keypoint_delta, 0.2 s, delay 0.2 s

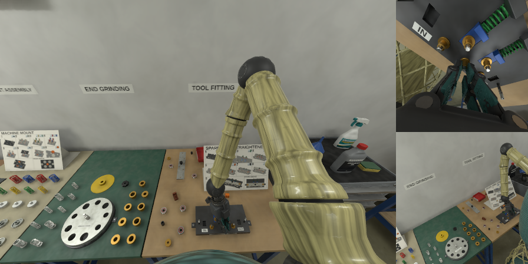R 131 764 263, 22 91 -36, 85 0 53, 12. Base. Head -17 36. Camera 1699, 0 58 81, 100 0 0

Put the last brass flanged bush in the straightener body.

R500500500488500492513500508 B500500500 E501500
